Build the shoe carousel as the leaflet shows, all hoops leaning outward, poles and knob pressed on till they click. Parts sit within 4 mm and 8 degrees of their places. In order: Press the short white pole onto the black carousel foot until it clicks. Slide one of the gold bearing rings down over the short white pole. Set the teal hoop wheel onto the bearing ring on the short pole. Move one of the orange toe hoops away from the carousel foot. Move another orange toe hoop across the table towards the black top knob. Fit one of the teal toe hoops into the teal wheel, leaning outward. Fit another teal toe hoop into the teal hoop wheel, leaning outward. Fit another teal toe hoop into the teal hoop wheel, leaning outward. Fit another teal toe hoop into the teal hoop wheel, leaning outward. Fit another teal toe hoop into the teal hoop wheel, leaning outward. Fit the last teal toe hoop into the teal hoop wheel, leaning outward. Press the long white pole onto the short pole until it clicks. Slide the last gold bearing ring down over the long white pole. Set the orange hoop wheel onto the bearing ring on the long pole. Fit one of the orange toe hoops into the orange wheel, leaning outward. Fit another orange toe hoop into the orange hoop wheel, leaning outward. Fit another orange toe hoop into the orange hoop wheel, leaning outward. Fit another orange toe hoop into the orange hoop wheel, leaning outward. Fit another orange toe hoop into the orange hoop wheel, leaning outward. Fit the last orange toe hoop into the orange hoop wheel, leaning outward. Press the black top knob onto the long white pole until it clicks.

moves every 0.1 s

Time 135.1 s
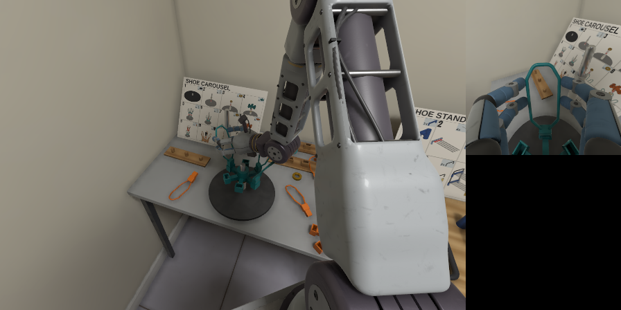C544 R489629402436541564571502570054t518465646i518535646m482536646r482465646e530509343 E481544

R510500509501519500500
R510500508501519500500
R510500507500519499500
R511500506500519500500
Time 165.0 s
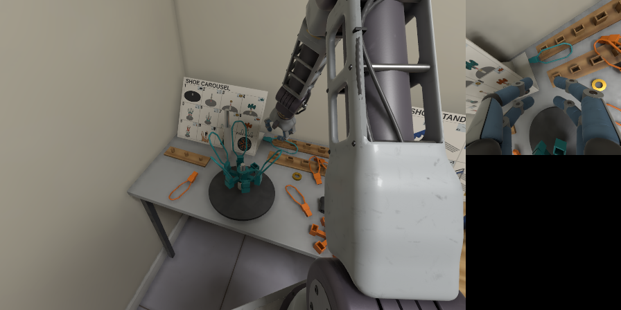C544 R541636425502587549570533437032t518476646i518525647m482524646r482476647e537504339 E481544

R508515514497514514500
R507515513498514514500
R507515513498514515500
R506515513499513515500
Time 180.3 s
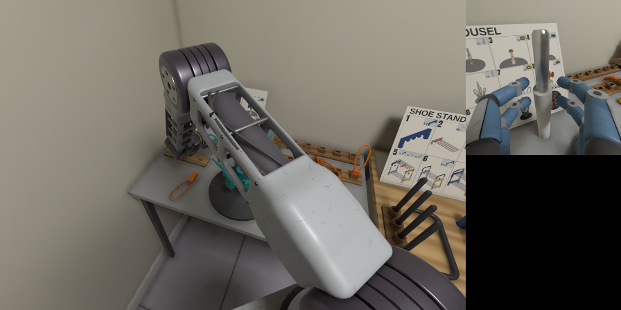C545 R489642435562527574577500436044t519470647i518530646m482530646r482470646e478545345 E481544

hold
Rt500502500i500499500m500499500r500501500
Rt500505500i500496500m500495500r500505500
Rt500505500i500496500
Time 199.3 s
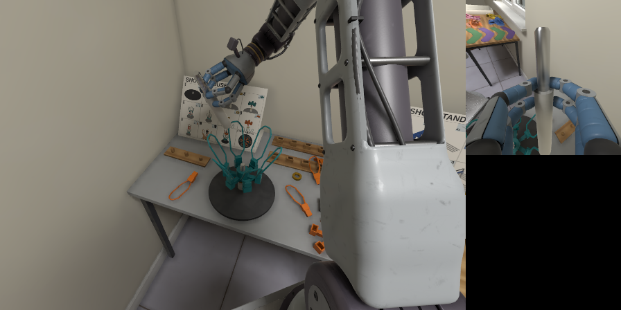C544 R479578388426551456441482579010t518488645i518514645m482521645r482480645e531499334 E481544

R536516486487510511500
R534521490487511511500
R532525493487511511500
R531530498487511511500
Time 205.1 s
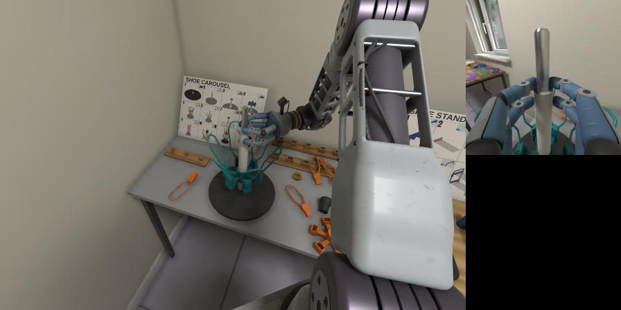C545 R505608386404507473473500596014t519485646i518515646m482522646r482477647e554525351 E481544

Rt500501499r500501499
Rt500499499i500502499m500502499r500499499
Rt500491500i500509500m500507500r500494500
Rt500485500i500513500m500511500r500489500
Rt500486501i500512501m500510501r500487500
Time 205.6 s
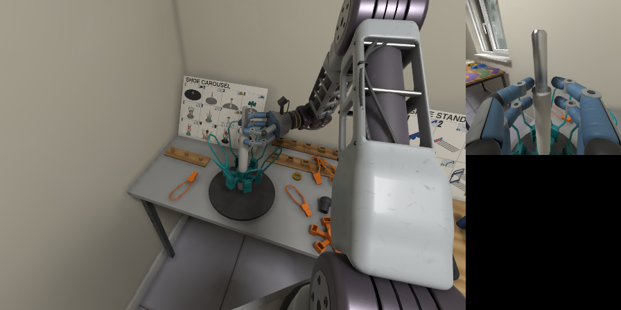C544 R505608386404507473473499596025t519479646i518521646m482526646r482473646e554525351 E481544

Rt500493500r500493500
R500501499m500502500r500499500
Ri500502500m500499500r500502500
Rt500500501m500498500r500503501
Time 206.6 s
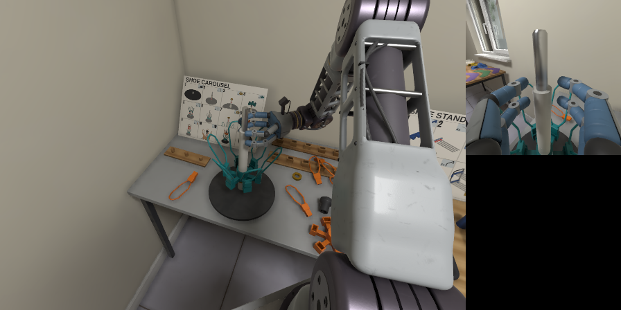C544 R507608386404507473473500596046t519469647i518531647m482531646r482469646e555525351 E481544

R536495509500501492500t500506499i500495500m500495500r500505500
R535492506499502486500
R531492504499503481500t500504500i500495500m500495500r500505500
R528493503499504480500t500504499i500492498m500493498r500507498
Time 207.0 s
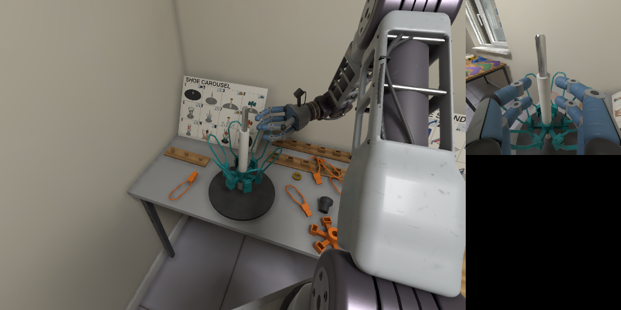C545 R520606389405519474475504597036t519474646i518527647m482527646r482473646e561519346 E481544

R527494504499505480500t500519494i500473490m500473490r500527490
R527497505499505480500t500502500i500497500m500497500r500503500
R528501506499505480500t500494502i500508503m500507503r500493503
R528505507499506480500
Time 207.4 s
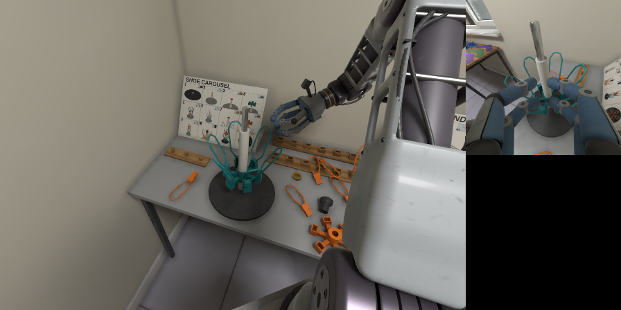C544 R533605391414548481485512598020t519480645i518517645m482518645r482483645e563510338 E481544

R527511508498506481500r500493502
R526515508497506481500
R524522509497506480500
R523525508497506480500m500501500
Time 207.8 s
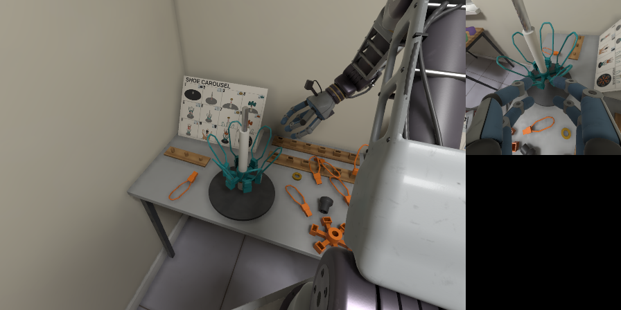C544 R544612394429569486498518598032t519475646i518524647m482524647r482476647e563507336 E481544

R521529509497506481500
R520532509497506481500
R519535509498506480500
R517538508498506480500
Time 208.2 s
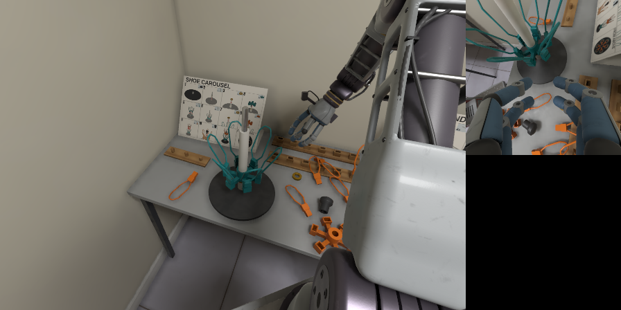C545 R553625398448585487512521597032t519475646i518524647m482524647r482476647e562509339 E481544

R516541508499506480500
R515544508500505480500
R514545508501505480500
R512548507502505480500
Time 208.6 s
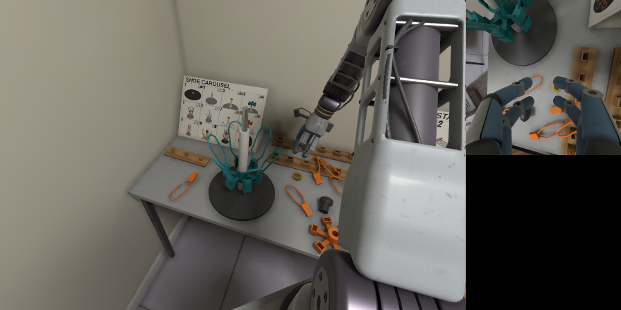C544 R560643401472595490524518595032t519475646i518524647m482525647r482476647e558515344 E481544

R512550507504505480500
R510550506506504482500
R507543504507503486500
R504533502506502490500
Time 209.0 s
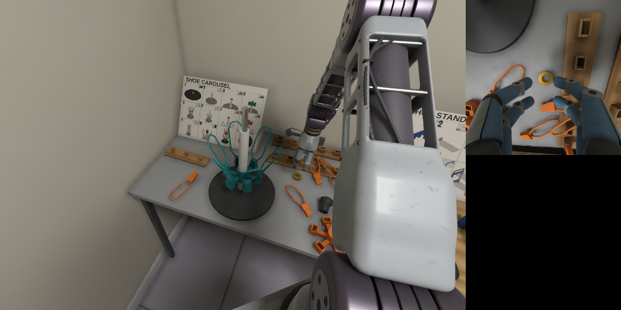C545 R565663404495600497533504594032t519475646i518524647m482525647r482476647e555524350 E481544

R503518501
R501507500501501498500
hold
hold
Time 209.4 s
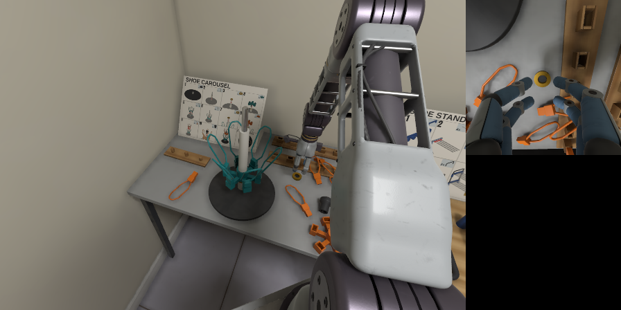C544 R566667404500600500534500594032t519475646i518524647m482525647r482476647e554526352 E481544

hold
R500512499
R499524499
R499531499
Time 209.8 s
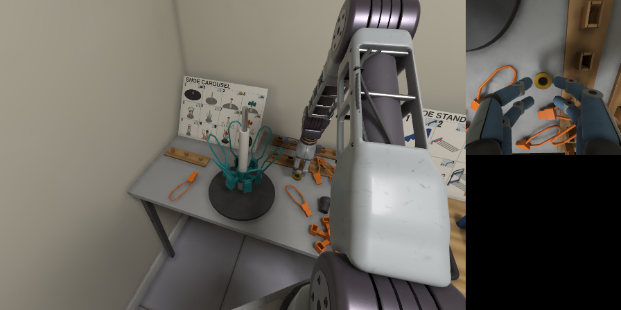C545 R566672404500600500534500594032t519475646i518524647m482525647r482476647e554530353 E481544

R500527500
R501523500
R500518500
R500510500
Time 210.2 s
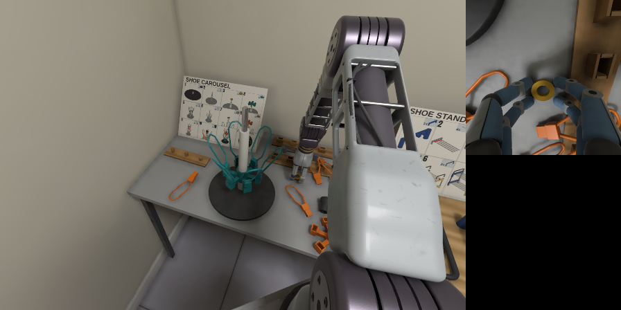C544 R566681404500600500535500594032t519475646i518523646m482524646r482475646e555537356 E481544

hold
Rt500503500i500497500m500497500r500503500
Rt500504500i500496500m500496500r500504500
Rt500504500
Rt500504500i500496500m500496500r500504500
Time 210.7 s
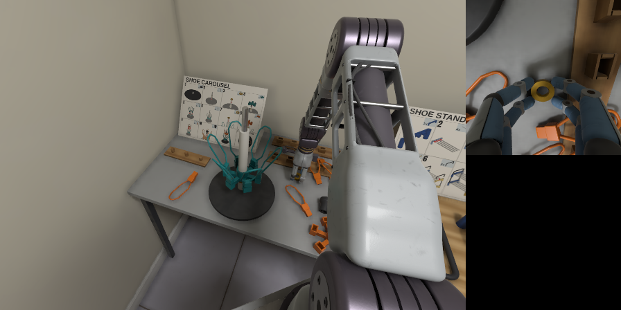C544 R566681404500600500534500594026t519478646i518520646m482521646r482477646e555537357 E481544

Rt500504500i500496500m500496500r500504500
Rt500504500r500504500
Rt500505500i500496500m500496500r500504500
Rr500504500
Rt500501500i500499500m500500501r500500501
R500505500t500504498i500495498m500495498r500505498
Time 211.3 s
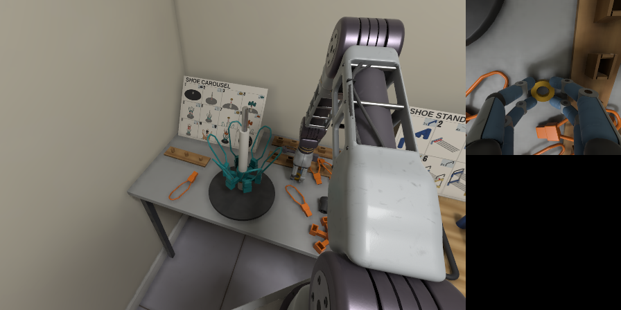C544 R566681404500600500534500594022t519480647i518518646m482518646r482481647e555537357 E481544

Rt500508497i500490496m500490496r500510496
Rt500510496i500488495m500488495r500513495
Rt500509497m500489496r500512496
R500504500501500499500
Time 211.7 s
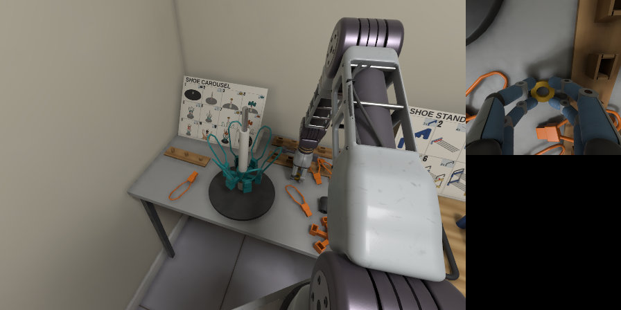C544 R566682404500600500534500594018t519481646i518516645m482516645r482482645e555537357 E481544

Ri500489497
hold
hold
R500489500
R498472500500501499500
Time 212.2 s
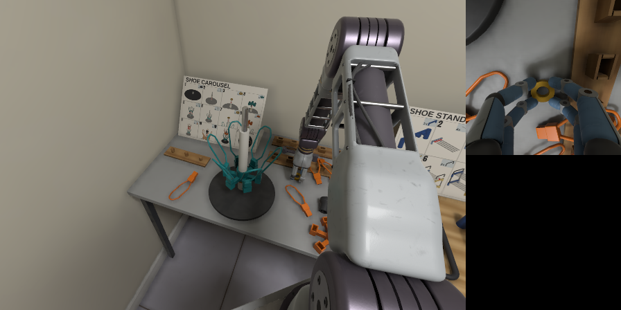C545 R565681404500600500534500594018t519482646i518516646m482516645r482483645e555536356 E481544

R495454499500502500500i500488496
R491446497499503500500
R488441497499503500500
R485441497499503500500
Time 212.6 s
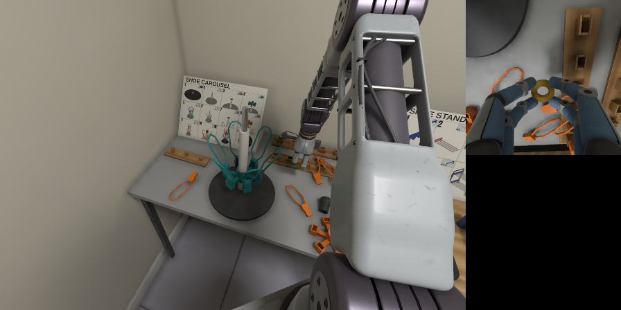C545 R562660403501600500538500593018t519482646i518516646m482516645r482483645e551520349 E481544

R484442496500503500500
R483442495500503500500
R483443494500503500500
R482443494500503500500
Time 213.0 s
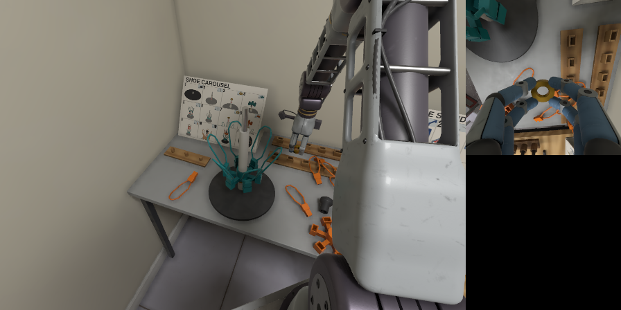C545 R556636401501600500542499591018t519482646i518516646m482516645r482483645e545503338 E481544

R480444494501502500500
R479444493502502500500
R477445493
R476445492502501500500
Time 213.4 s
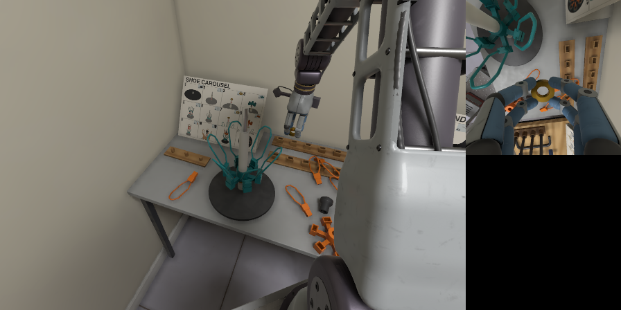C544 R548616399501600503544497590018t519482646i518516646m482516645r482483645e539490324 E481544

R475447492502501501500
R473448491503500501500
R469450491
R466452488502499500500
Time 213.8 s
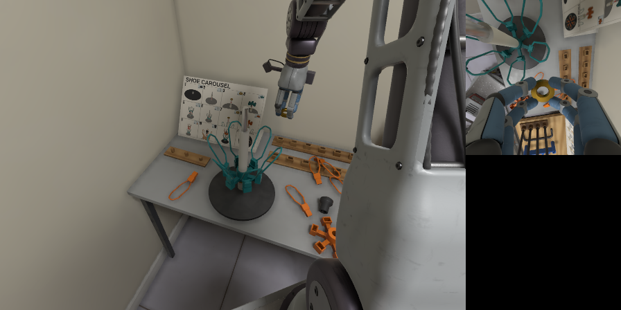C544 R536592395501600506544494589018t519482646i518516646m482516645r482483645e534480310 E481544

R461458487501497501500
R456465485500496501500
R451478484498495500500
R450489484496494500500
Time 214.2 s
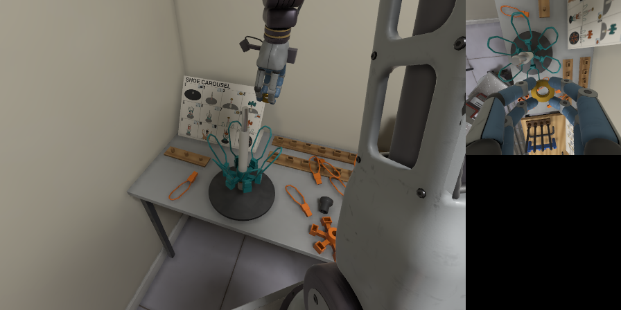C544 R518577389500600507540494591018t519482646i518516646m482516645r482483645e529476299 E481544

R457499487494494500500
R468504491495496500500
R483505495497498500500
R494502498
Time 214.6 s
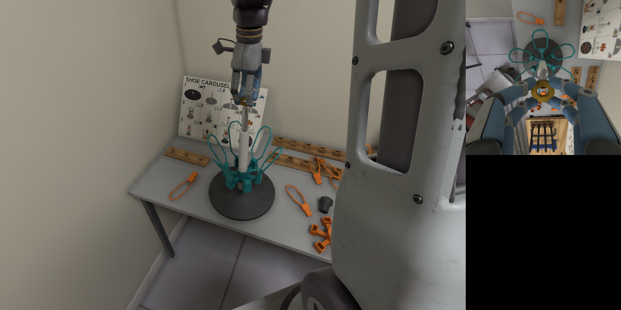C545 R504578385501600501534499594018t519482646i518516646m482516645r482483645e524476300 E481544

hold
hold
Rt499507498i500487495r500510497
hold
hold
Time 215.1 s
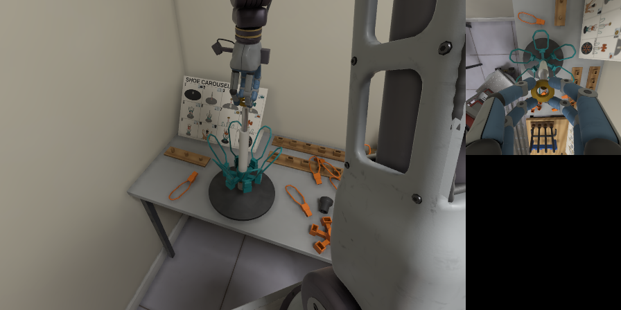C545 R504578385500600501534499594018t518481646i518516646m482516645r482482646e524476300 E481544

R501503501502500499500
R501506501504500499500
R500505501
R500503500
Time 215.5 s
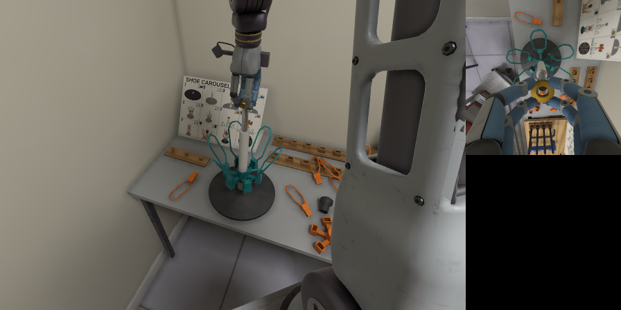C544 R504580385501600504534496594018t518481646i518516646m482516645r482482646e524476299 E481544

R500505501
R501510500
R501514500
R500518499
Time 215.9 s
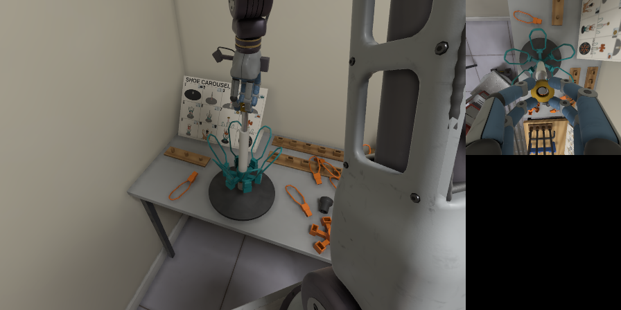C544 R505583385501600504534496594018t518481646i518516646m482516645r482482646e524477301 E481544

R500524500
R500529500
R501531500
R500530500501500500500
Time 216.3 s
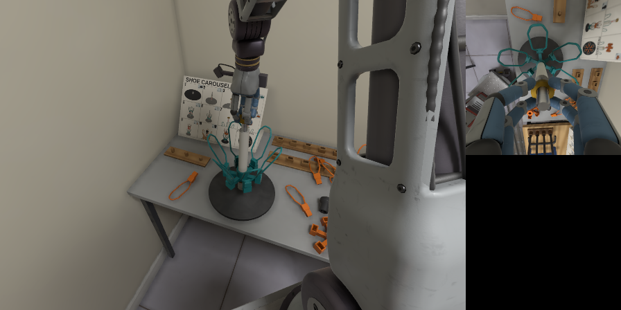C544 R505594385501600504534496594018t518481646i518516646m482516645r482482646e522479306 E481544

R500525500
R500518499
R500509500
R500503500
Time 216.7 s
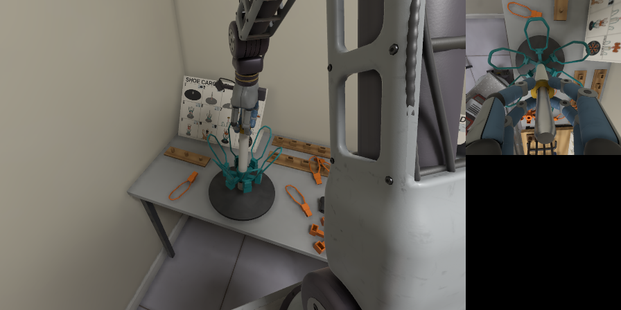C545 R505602385501600505534495594018t518481646i518516646m482516645r482482646e521481309 E481544

hold
hold
hold
Rt500504499i500494498m500495499r500506499
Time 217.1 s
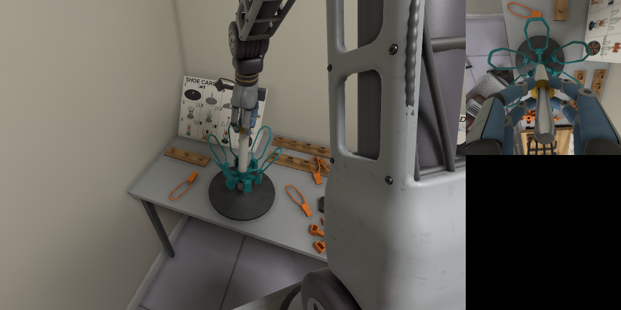C544 R505602385501600505534495594018t518481646i518516646m482516645r482482646e521481309 E481544

Rt500501500i500499500m500499500r500501500
Rt500499500i500501500m500501500r500499500
hold
Rt500499500i500500499r500499500
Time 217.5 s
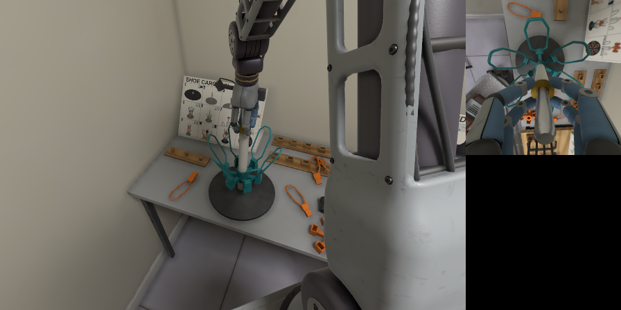C544 R505602385501600505534495594022t518479646i518518646m482518646r482481646e521481309 E481544

Rt500499500i500501500m500501500r500499500
Rt500495500i500505500m500505500r500495500
Rt500492500i500510500m500509500r500492500
Rt500495500i500508500r500494500
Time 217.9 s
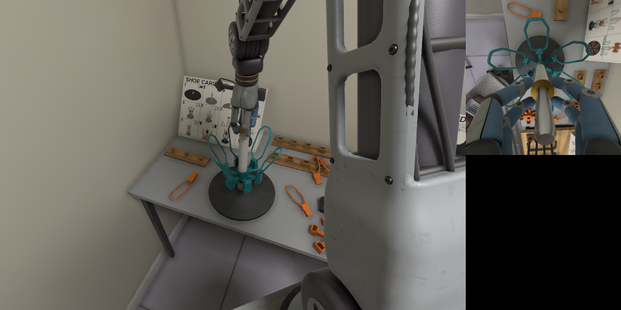C544 R505602385501600505534495594032t518474647i518522646m482522646r482476646e521481309 E481544

Rt500499500
hold
Rm500500501
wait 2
R500484500t500496500i500504500m500504500r500496500
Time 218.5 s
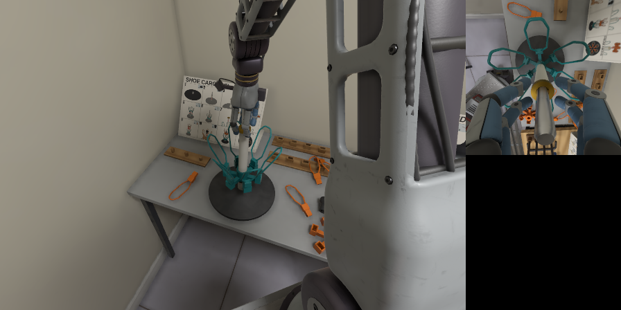C544 R505602385501600505534495594037t518473647i518527646m482527647r482473646e521481309 E481544

R500467500
R500451500
R502448498500501500500
R511451488503505501500
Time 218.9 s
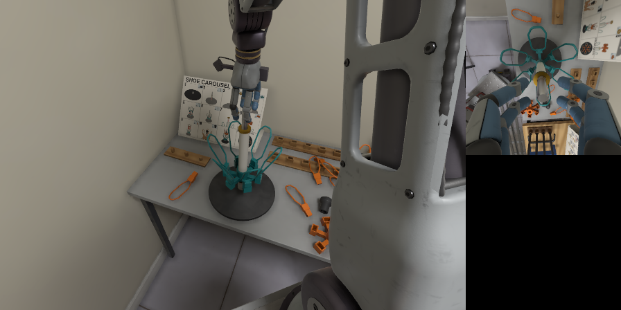C545 R505585385501600505535495594045t518469647i518531646m482531647r482469646e524477301 E481544

R522461477507511503500
R532478468508515504500
R538495465506518504500
R540511466503519503500
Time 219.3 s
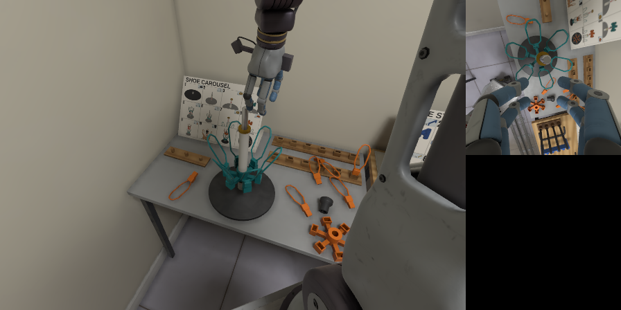C544 R516575374498599515552488585045t518469647i518531646m482531647r482469646e530470281 E481544

R540519468502519503500
R537527472500520503500
R536531474499520502500
R533536478498520502500
